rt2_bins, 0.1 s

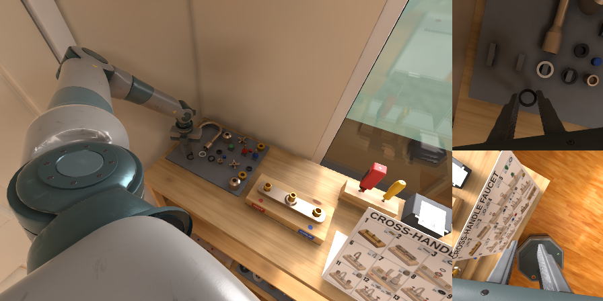R 463 -275 407, 0 0 -100, -82 -58 0, 40. L 422 649 55, 0 0 -100, 64 -77 0, 35. Base. Head 47 48. Camera 108 59 815, 45 49 -75, 73 -68 0

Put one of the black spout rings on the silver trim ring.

0 128 128 128 128 128 128 176 130 122 129 128 128 128 204 128 128 128 128 128
